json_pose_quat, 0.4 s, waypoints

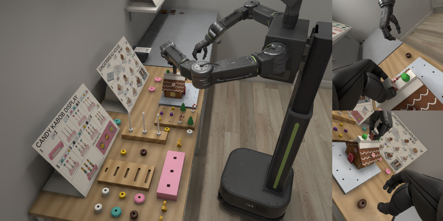R 499 -118 163, 0 0 -100, 88 47 0, 30, tips 13 18 104, 20 60 105, 6 61 105, -8 34 55, -18 33 50. L 572 96 174, -3 -2 -100, -23 97 -1, 8, tips 13 -25 104, 13 -52 105, 5 -38 53, -8 -35 47, -19 -35 43. Base. Camera 37 1373 969, 33 -71 -62, -91 -41 -1
{"right": {"position": [0.499, -0.118, 0.163], "rotation": [0.003, -0.515, -0.857, -0.001], "gripper": 0.030, "thumb": [0.013, 0.018, 0.104], "index": [0.020, 0.060, 0.105], "middle": [0.006, 0.061, 0.105], "ring": [-0.008, 0.034, 0.055], "little": [-0.018, 0.033, 0.050]}, "left": {"position": [0.572, 0.096, 0.174], "rotation": [0.015, 0.114, -0.993, 0.006], "gripper": 0.008, "thumb": [0.013, -0.025, 0.104], "index": [0.013, -0.052, 0.105], "middle": [0.005, -0.038, 0.053], "ring": [-0.008, -0.035, 0.047], "little": [-0.019, -0.035, 0.043]}, "base": [0.000, 0.000, 0.000]}

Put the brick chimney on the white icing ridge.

{"left": {"gripper": 0.012, "thumb": [0.013, -0.022, 0.105], "index": [0.013, -0.055, 0.105], "middle": [0.005, -0.037, 0.054], "ring": [-0.008, -0.034, 0.047], "little": [-0.018, -0.035, 0.043]}}
